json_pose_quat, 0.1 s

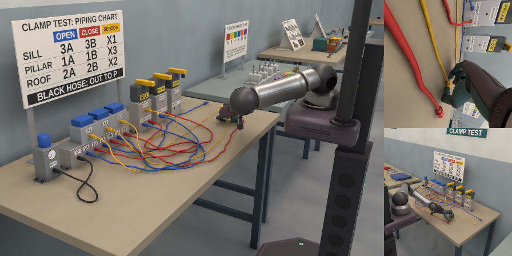R 498 -148 2, 16 -72 -67, 98 22 0, 12, tips 17 28 106, 17 66 108, 6 44 74, -10 40 66, -22 39 59. Base. Camera -214 1517 671, 45 -82 -37, -87 -49 2
{"arm": {"position": [0.498, -0.148, 0.002], "rotation": [0.316, 0.570, 0.715, -0.252], "gripper": 0.012, "thumb": [0.017, 0.028, 0.106], "index": [0.017, 0.066, 0.108], "middle": [0.006, 0.044, 0.074], "ring": [-0.010, 0.040, 0.066], "little": [-0.022, 0.039, 0.059]}, "base": [0.000, 0.000, 0.000]}

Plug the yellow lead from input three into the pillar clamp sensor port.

{"arm": {"position": [0.498, -0.148, -0.001], "rotation": [0.314, 0.570, 0.716, -0.253], "gripper": 0.007, "thumb": [0.018, 0.033, 0.106], "index": [0.018, 0.061, 0.108], "ring": [-0.010, 0.041, 0.066], "little": [-0.021, 0.039, 0.060]}}
